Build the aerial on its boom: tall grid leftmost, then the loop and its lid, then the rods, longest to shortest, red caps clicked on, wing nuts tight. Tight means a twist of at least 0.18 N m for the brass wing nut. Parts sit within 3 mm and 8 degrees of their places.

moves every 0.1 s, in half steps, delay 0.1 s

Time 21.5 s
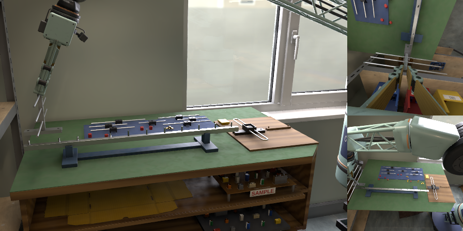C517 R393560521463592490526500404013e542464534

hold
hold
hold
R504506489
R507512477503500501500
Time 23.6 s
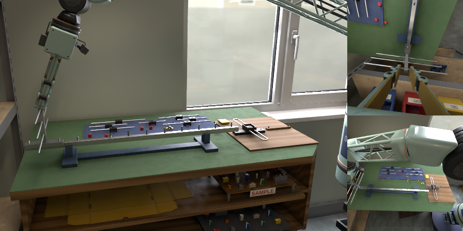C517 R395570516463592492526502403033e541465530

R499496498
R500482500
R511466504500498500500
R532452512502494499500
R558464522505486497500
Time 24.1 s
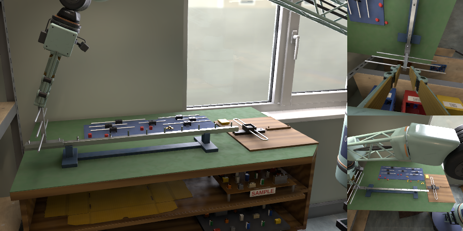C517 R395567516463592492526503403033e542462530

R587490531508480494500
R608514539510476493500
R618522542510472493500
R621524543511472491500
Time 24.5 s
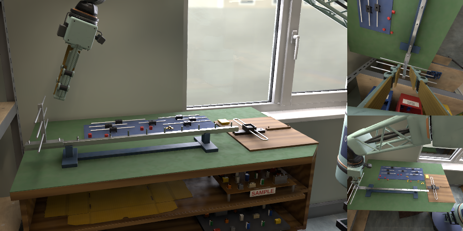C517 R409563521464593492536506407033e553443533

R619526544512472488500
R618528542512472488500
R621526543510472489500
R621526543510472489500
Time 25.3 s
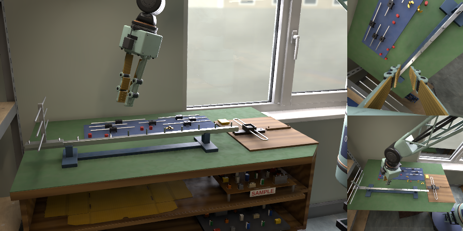C517 R460573539473596494571516431033e574415543

R621526543509472487500
R618526542509472487500
R617528543508472488500
R618526542508472488500
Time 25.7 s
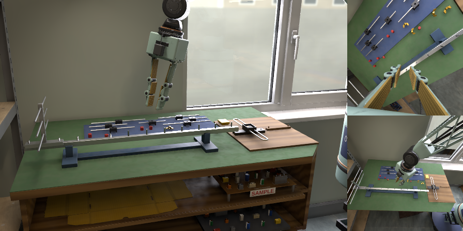C517 R489579550479598496585517450033e583407548

R619528544508472488500
R618526542506472489500
R618526542506472489500
R619528544506470489500
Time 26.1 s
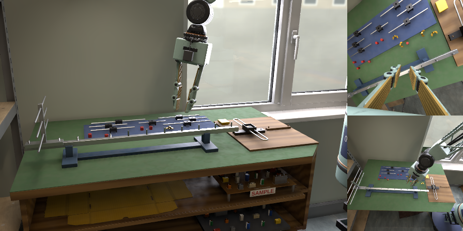C517 R514585558484599496594514470033e590401553

R617528543508470488500
R619528544506472489500
R618528542506472489500
R619528544503472488500
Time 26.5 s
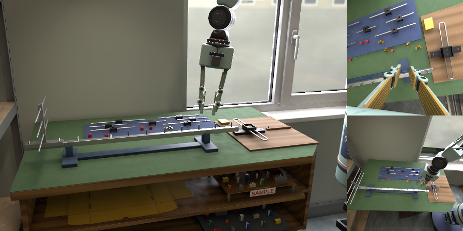C517 R539590568489599497599511491033e595398560

R617528543503472488500
R611526541504472489500
R603524537504474489500
R587522531504480489500
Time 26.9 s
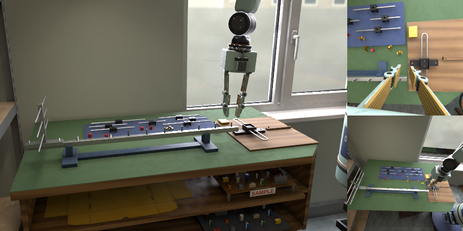C517 R564595577494600498599506512033e599397569

R571520525503484492500
R552514518501488493500
R532510512502492495500
R516510506
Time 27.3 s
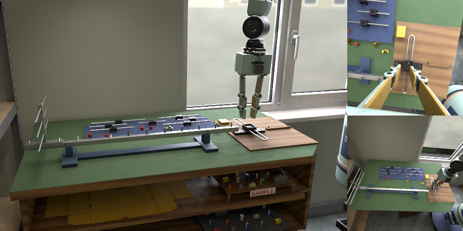C517 R579598582498600499597502524033e600398575

R505508502501498497500
hold
R498502501
hold
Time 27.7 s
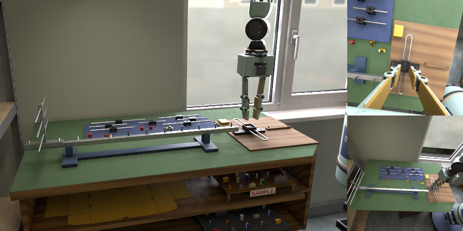C517 R582600583499600500596500527033e599399576

hold
R500500500500500500523
hold
hold
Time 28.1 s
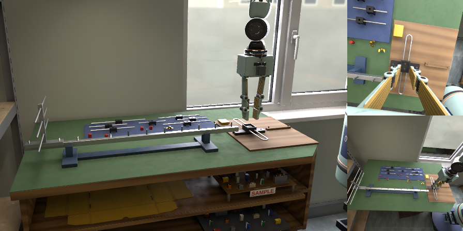C517 R582600583500600500596500527033e599399576

hold
hold
hold
R500502500
R500512500
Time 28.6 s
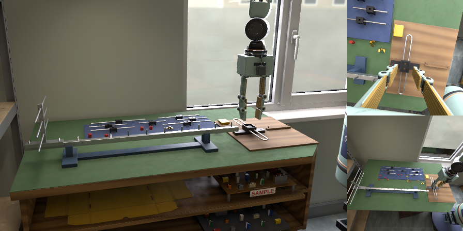C517 R582600583500600500596500527056e599399576

R498526501
R498538501
R498544501
R500536500
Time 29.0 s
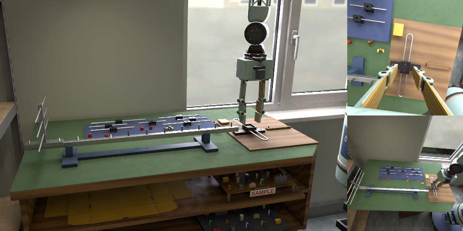C517 R582605583500600500596500527056e594403578

R499522498
R499508498
R500504500500500500500
hold
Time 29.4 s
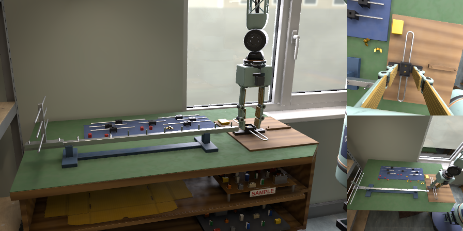C517 R581610583500600500596500527056e589408580

hold
R500498500500500500460
R500498500500500500460
R500500500500500500460
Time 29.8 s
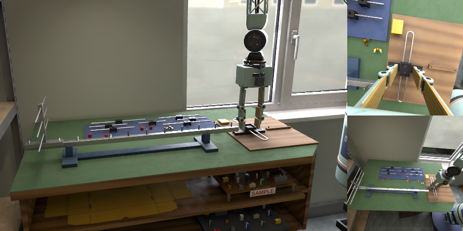C517 R582610583500600500596500527056e589408580

hold
hold
R500500500500500500460
R498500501500500500490
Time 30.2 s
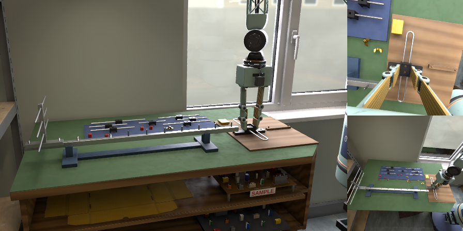C517 R582610583500600500596500527040e589408580

R500500500500500500490
R500498500500500500490
R500486500
R495472498
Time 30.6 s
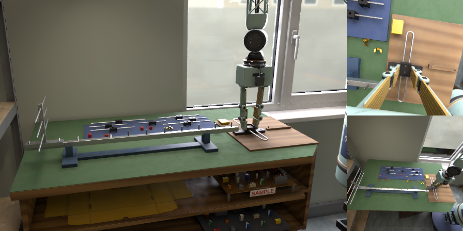C517 R582610583500600500596500527039e589408580

R481448493
R461432487
R431434474
R401450466
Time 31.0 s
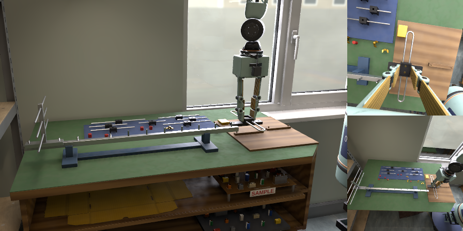C517 R576599581500600500596500527039e597400574

R382466459
R380474458
R378482455
R377490457
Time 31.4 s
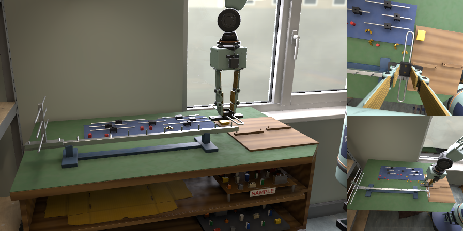C517 R552591573502600501596497527039e596398563

R377494457
R376494456
R376494456
R377496457
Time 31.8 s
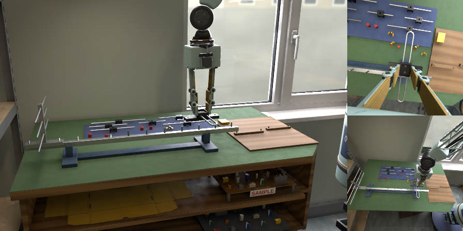C517 R530590565503600501596497527039e587404556

R377496457
R377496457
R376496456
R377496457
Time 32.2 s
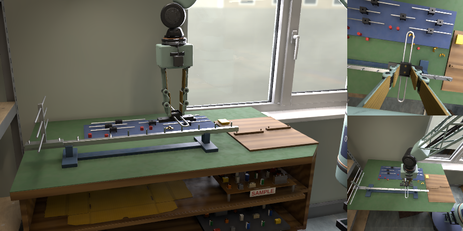C517 R501588555503600501596497527039e577413549

R377496457
R375498458
R375500458
R377502457
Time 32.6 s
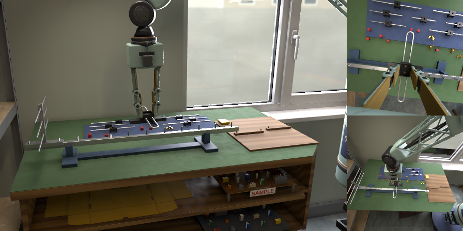C517 R475586546503600500596497527039e565425544

R377504457
R380506458
R387506459
R398508465
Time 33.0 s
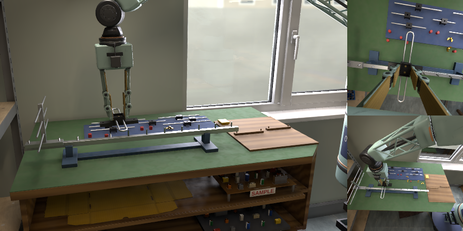C517 R450586538503600500596497527039e552443539

R417506472
R435506479
R456504485
R473506490
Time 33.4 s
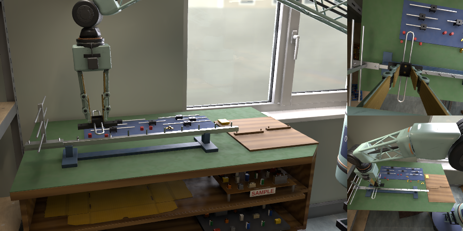C517 R434587532502600500596498527039e543460535

R488504497
R496504500
R500506500
hold
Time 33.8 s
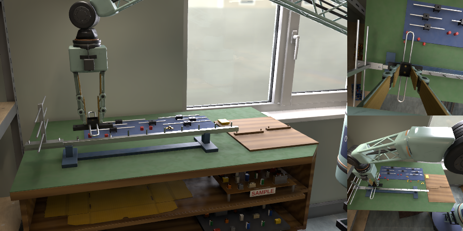C517 R431588531500600500596500527039e542463535

R500502500
hold
hold
R504506489
R508512479
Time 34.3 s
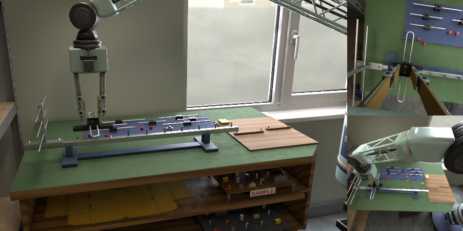C517 R431588531500600500596500527039e542463535

R509522476
R507526481
R503532488
R502530495
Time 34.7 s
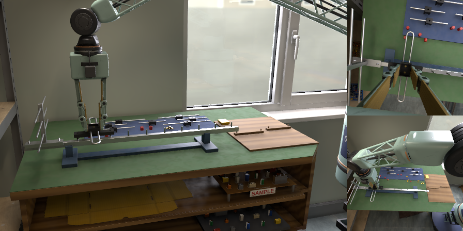C517 R433593527500600500596500527039e542463532

R499524498
R500518500
hold
hold
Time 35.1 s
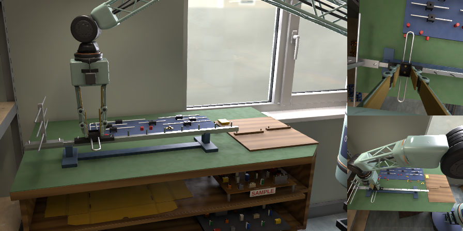C517 R433598526500600500596500527039e541466532

hold
hold
R500504500501500502517
hold
hold
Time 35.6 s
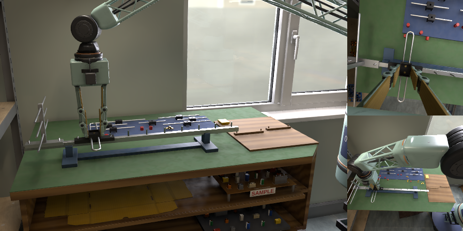C517 R433598526500600500596500527039e541466532

hold
hold
hold
hold
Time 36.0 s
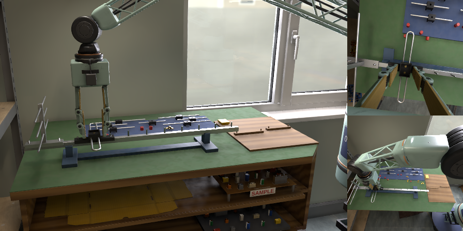C517 R433598527500600500596500527057e541466532

R500490500
R501478502
R513462509
R529452520
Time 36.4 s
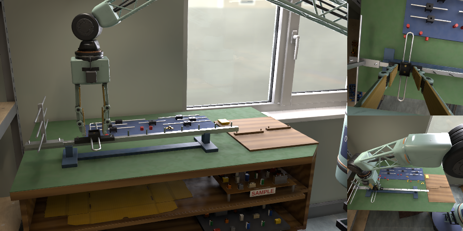C517 R433596527499600500596500527057e541464532

R554460537
R576484555
R593504569
R601508572
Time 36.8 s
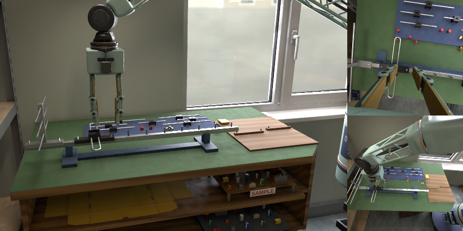C517 R446590536498600500596502527057e549449536

R603510571
R602512574
R602514574
R604514573
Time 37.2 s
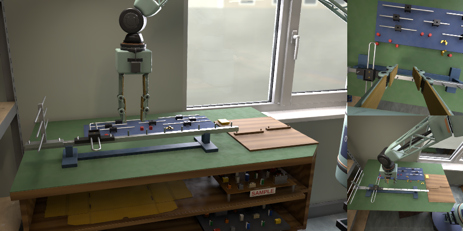C517 R468592551497600500596503527057e559433545

R604512573
R601512572
R601514572
R602514574
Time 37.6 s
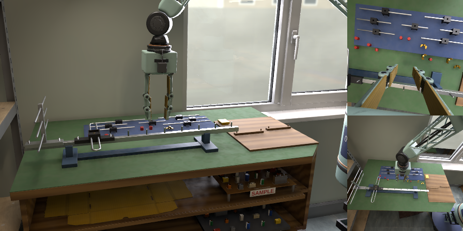C517 R490595566497600500596503527057e568423555

R602514574
R602512574
R600514573502502495500
R601514572
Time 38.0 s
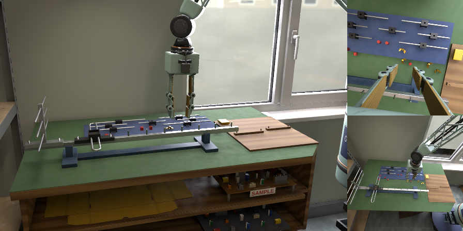C517 R511598582498600500596502527057e576416565

R601516572
R602514574
R600512575500500496500
R600514573
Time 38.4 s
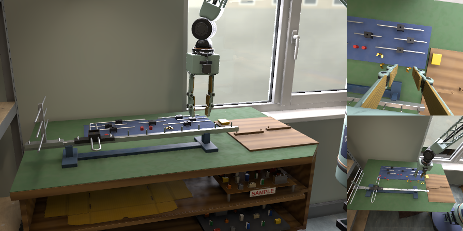C517 R533601597498600500596502526057e584411577

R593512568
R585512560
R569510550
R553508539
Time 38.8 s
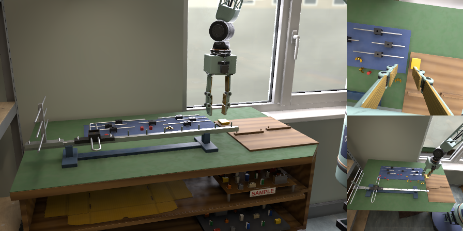C517 R550603609498600499596502526057e592409590

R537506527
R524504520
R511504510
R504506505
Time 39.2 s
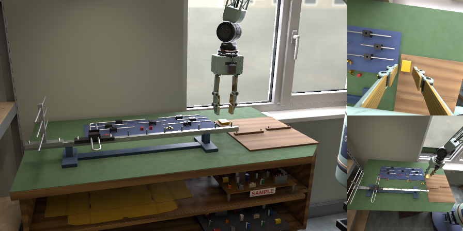C517 R560604615499600499597501526057e595409595

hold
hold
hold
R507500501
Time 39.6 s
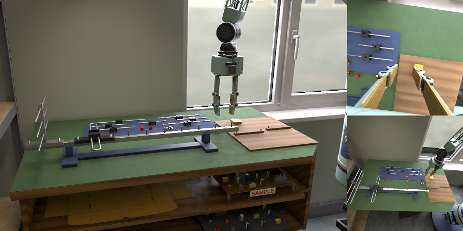C517 R560605616500600500597500526057e595409596

R519500502
R528498505
R534496507500502500500
R528498505
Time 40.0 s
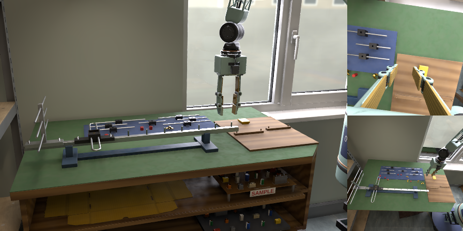C517 R564605616500600500597500526057e596409597

R519500502
R507502501
R503504501
hold
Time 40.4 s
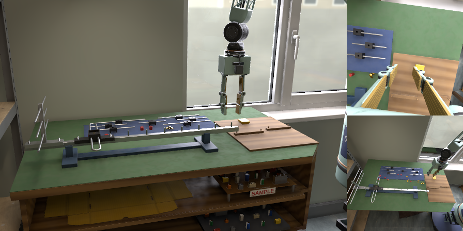C517 R568605617499600500597501525057e598408598

hold
hold
R510500502
R521500503
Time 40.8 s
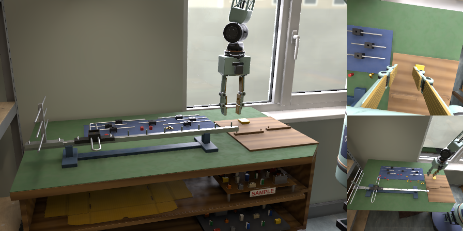C517 R568605617500600500597500525057e598408598

R540498506500502500500
R554498508
R555496510
R547498507
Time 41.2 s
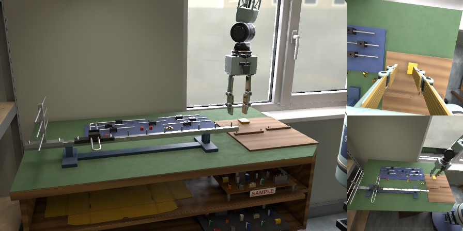C517 R577605618500600500597500525057e601407601

R533500505501502497500
R520500504
R507502501
hold
